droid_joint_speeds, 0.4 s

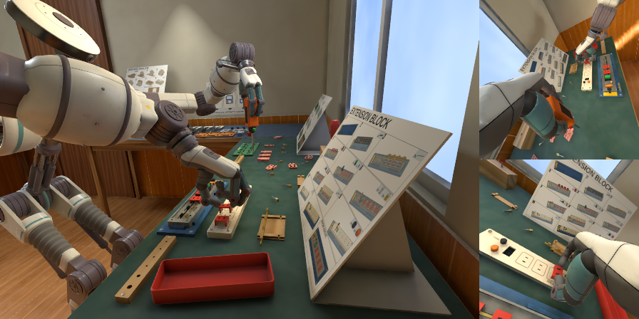R joints -34 135 60 119 53 -59 84, 747 -119 44, 4 0 -100, 100 8 4, 13, tips 24 34 134, 27 78 136, 8 56 79. L joints 110 64 -49 108 96 -81 -7, 703 288 241, -1 0 -100, -64 77 1, 36, tips 21 -29 153, 30 -85 154, 6 -86 154. Torso joints 277. Base. Camera 975 -629 329, -33 90 -28, 95 32 -6

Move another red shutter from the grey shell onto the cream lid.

[-0.06, 0.00, 0.01, -0.01, -0.06, 0.00, 0.02, 1.00, 0.000, 0.000, 0.000, 0.000, 0.000, 0.000, 0.000, 0.000, 0.000, 0.00, 0.00, 0.00, 0.00, 0.00, 0.00, 0.00, 0.82, 0.000, 0.000, 0.000, 0.000, 0.000, 0.000, 0.000, 0.000, 0.000, -0.001, 0.000, 0.000, 0.000]
